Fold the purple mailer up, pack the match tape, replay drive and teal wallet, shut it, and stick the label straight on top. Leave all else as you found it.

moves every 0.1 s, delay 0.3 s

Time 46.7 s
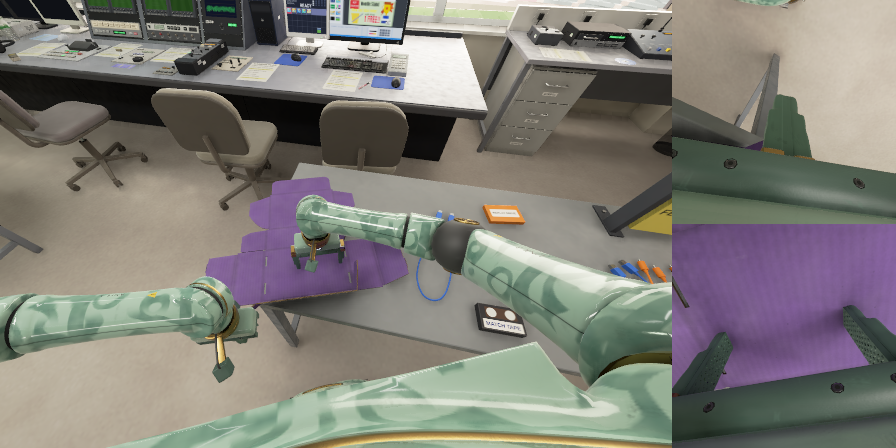C553 R489656329500600500401500486110e553587299 L447651278500600500401500487000e382570258 E489553

R501508500 L496506515
R501509500 L492512529
R501510500 L492510532
L492505531
L488502529
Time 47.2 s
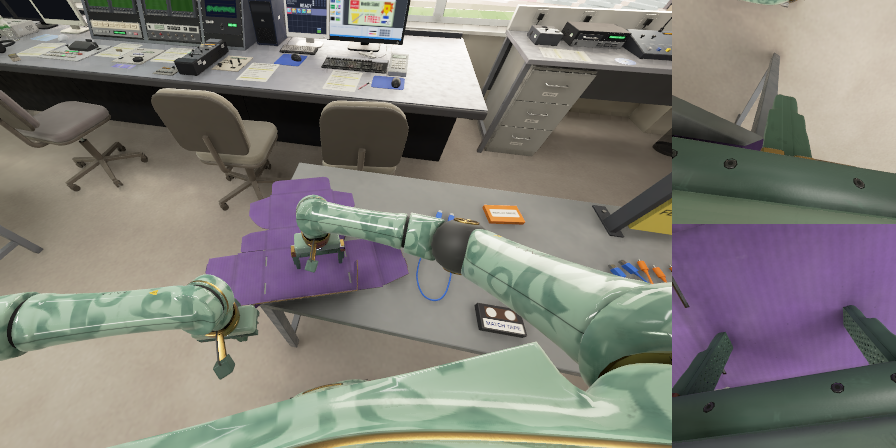C553 R489656329500600500401500486110e553587299 L446653283500600500401500487000e384570260 E489553

L484501528e501493506
L490500528
L500500528
L509500527
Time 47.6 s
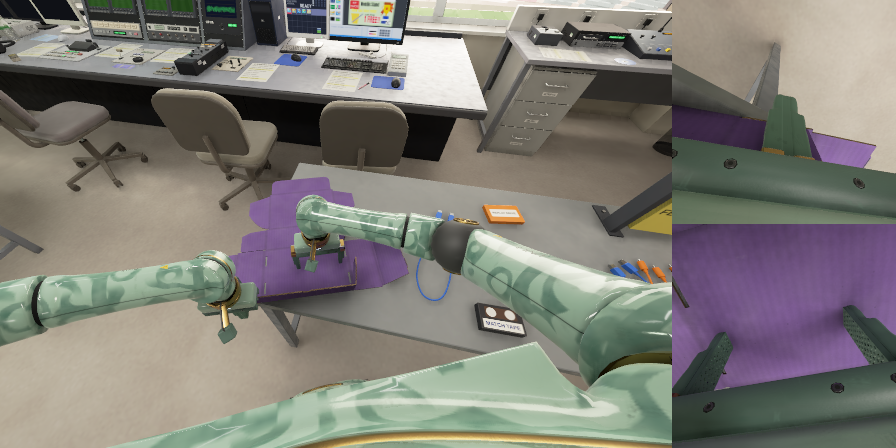C553 R489656329500600500401500486110e553587299 L441655296500600500401500487000e385568263 E489553

L516500525
L521500523
L523500521
L524500517
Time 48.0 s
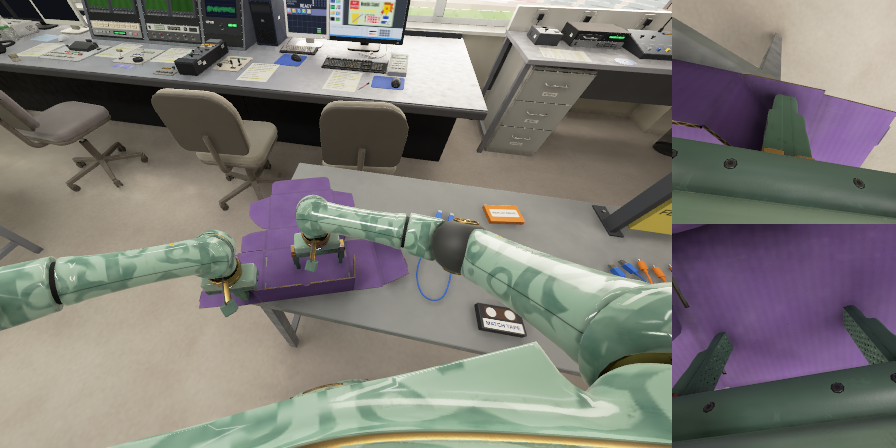C553 R489656329500600500401500486110e553587299 L443655307500600500401500487000e392569269 E489553

L525500512500500499500
L524499503501500495500
L523499494501500491500
L519499488502500488500
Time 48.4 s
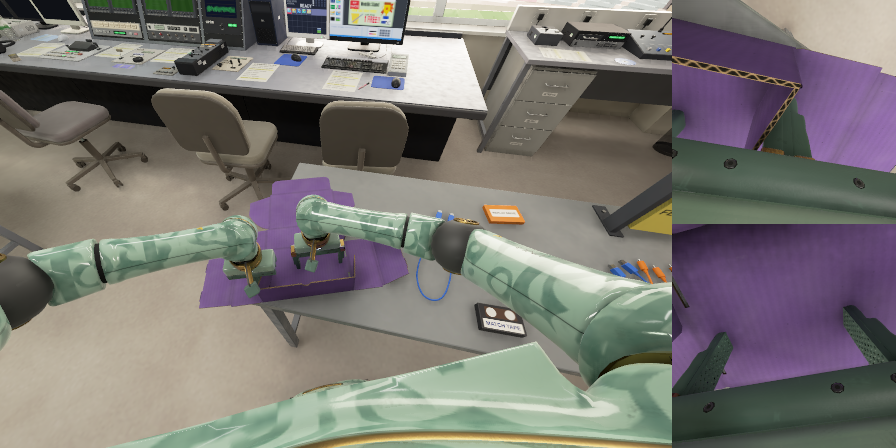C553 R489656329500600500401500486110e553587299 L453655315501600500401500487000e401571276 E489553

L517499486502500487500
L513499488501500488500
L510500489501500489500
L507500492501500493500
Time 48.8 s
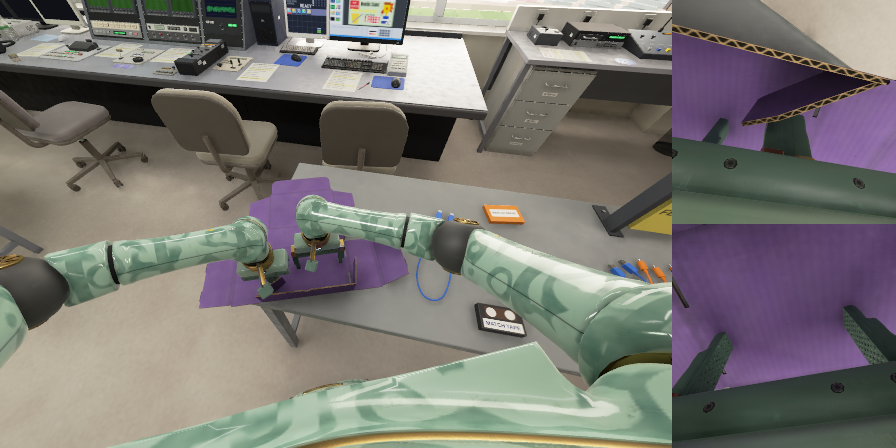C553 R489656329500600500401500486110e553587299 L462654312515599502402515487000e398573272 E489553

hold
L493498509499500502500
L482496521498500505500
L471493530499500507500
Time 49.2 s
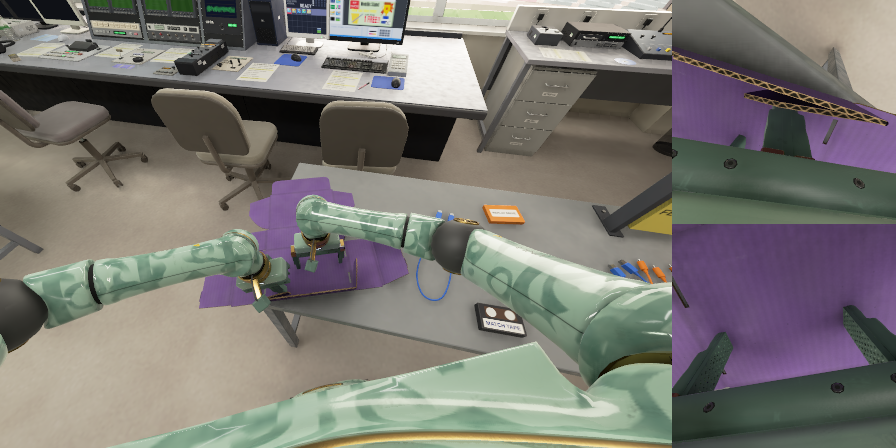C553 R489656329500600500401500486110e553587299 L466654307527596504405527488000e395575268 E489553

L463493533499500509500
L457494532498500510500
L455496530498500509500
L455501531499500508500
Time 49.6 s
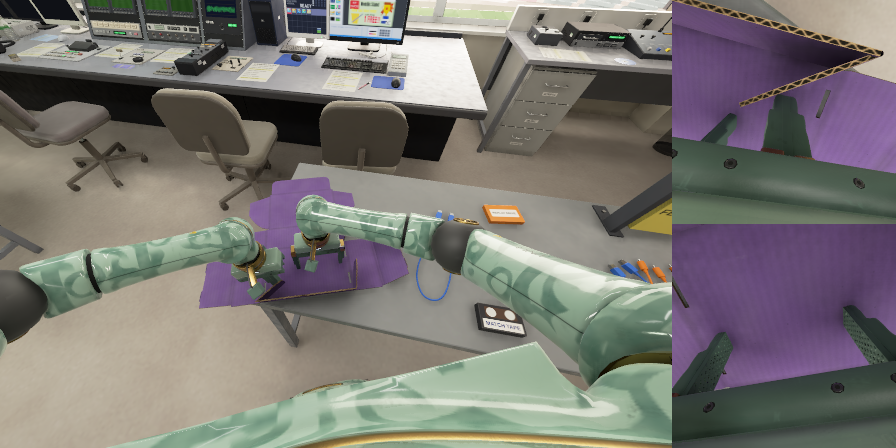C553 R489656329500600500401500486110e553587299 L459652315521598503403521487000e396572271 E489553

L458505532499500507500
L464508530499500505500
L470508527500500504500
L476508523
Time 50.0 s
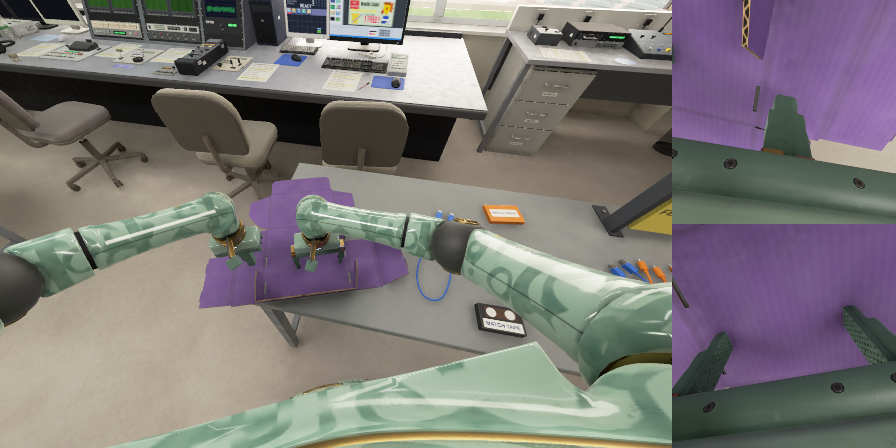C553 R489656329500600500401500486110e553587299 L440650329508600500401508487000e397568274 E489553

L483508518500500503500
L493512510
L502515504501500501500
L507511503
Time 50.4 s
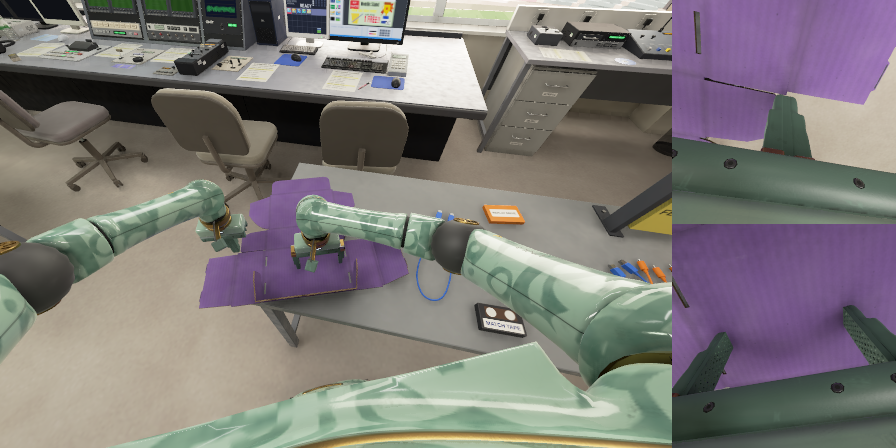C553 R489656329500600500401500486110e553587299 L426653340502600499401502487000e404569278 E489553

L510505503
L511502503
L513501503
L513501502
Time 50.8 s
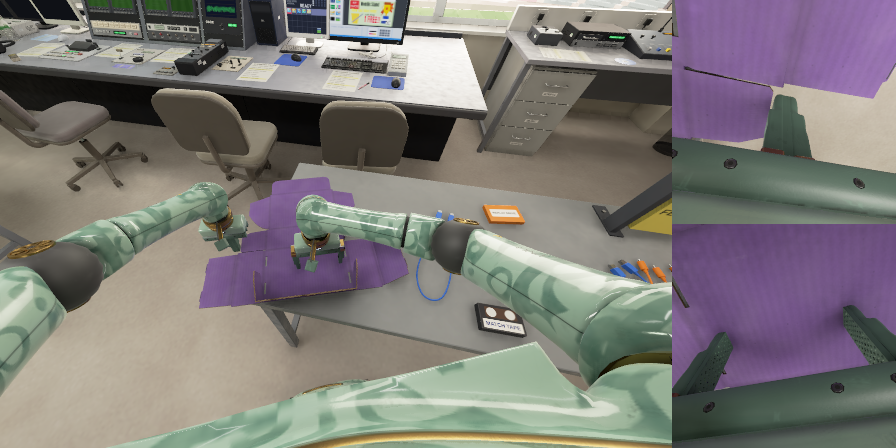C553 R489656329500600500401500486110e553587299 L426658343500600500401500487000e411572280 E489553

hold
hold
L509498501
L507495500
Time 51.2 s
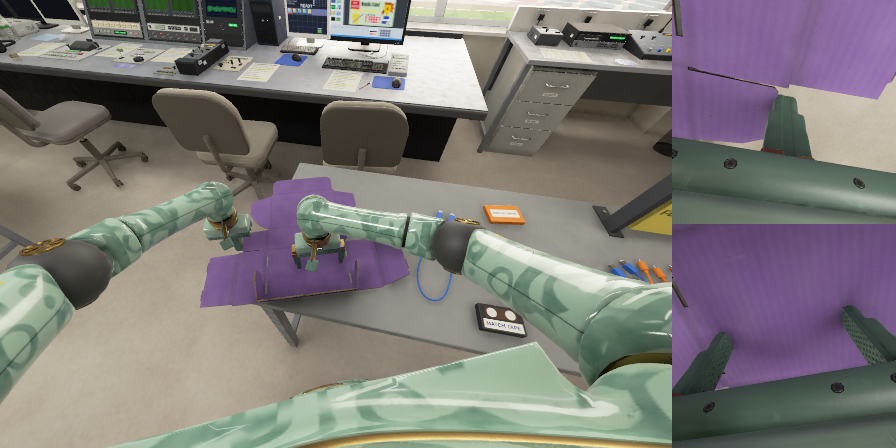C553 R489656329500600500401500487108e554587299 L427658343498600499401498486000e412572281 E489553

L508492500e494493501
L509490501
L511488501
L512486501
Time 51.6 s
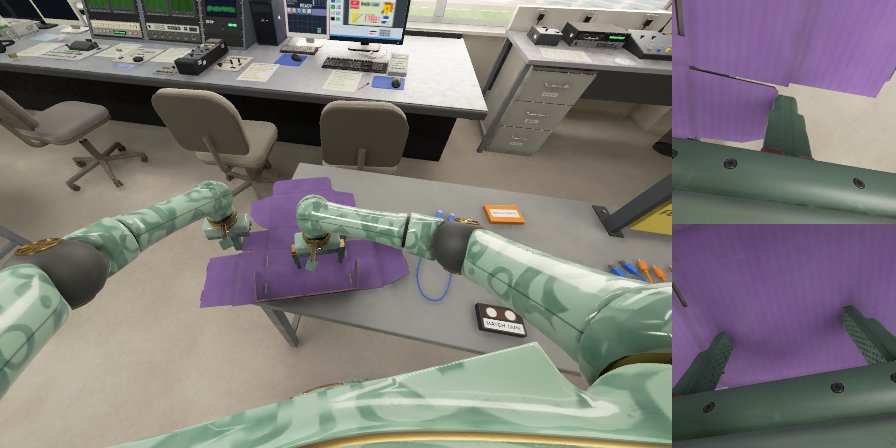C553 R489656329500600500401500486108e554587299 L427656343498600500401498487000e410570280 E489553

L515485501
L518485502500502498500
L523486503499508498500
L527489503499515498500
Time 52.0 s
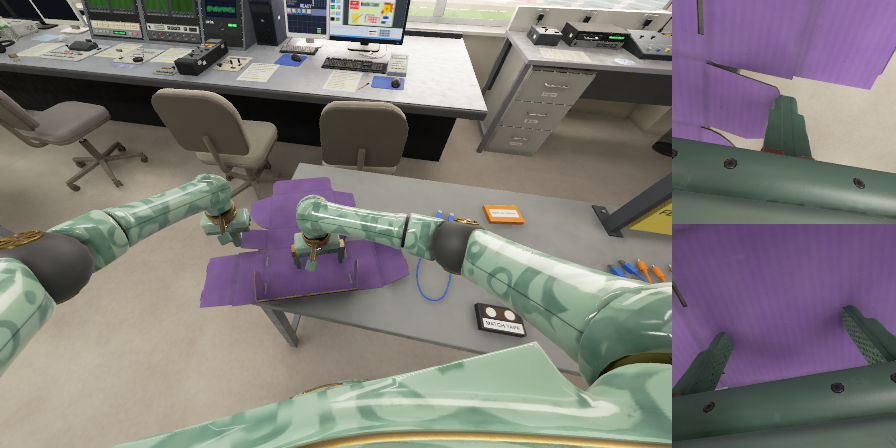C553 R489656329500600500401500487108e554587299 L429650344498600500401498487000e408567281 E489553

L531495503499519498500
L529500504499519499500
L521499504500515498500
L515501503501511497500
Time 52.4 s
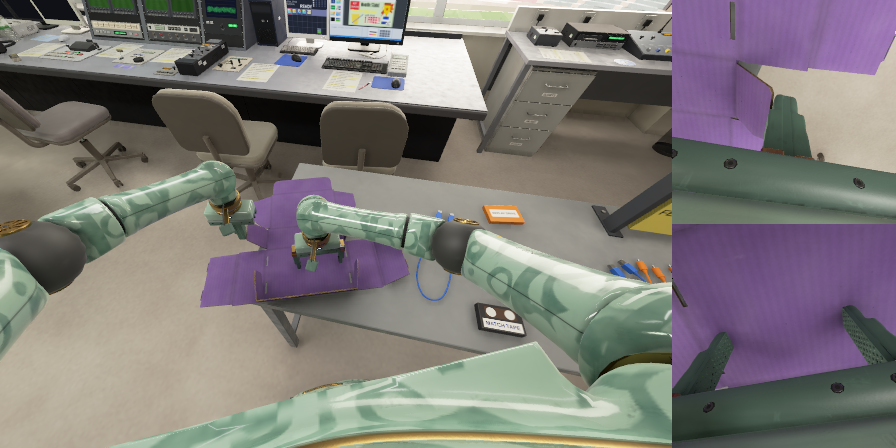C553 R489656330500600500401500487108e553587299 L436644345499600500400499498000e409565283 E489553

L513502503501509497500
L513502503500509497500
L512504502500509497500
L511506502501509497500
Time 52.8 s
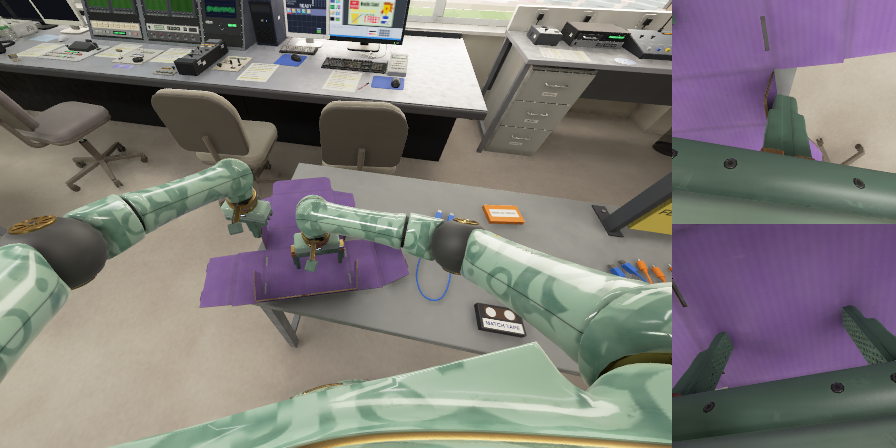C553 R489656329500600500401500487108e553587299 L447643346502600500403502523000e415566285 E489553

L511507503501509497500
L511507503501510497500
L512511503501513496500
L513516503502516495500
